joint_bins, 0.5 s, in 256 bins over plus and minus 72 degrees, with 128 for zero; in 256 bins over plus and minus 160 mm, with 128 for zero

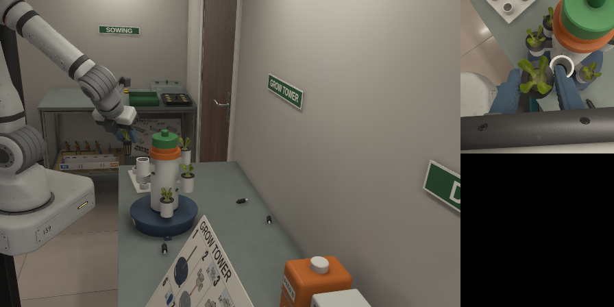R joints -10 -16 143 44 56 71, 298 172 1117, -1 58 -81, 100 3 0, 37. Torso joints 527. Base. Camera 899 -809 1509, -26 90 -36, 95 30 6

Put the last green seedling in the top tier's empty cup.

126 132 126 129 126 129 84 128 128 128 128
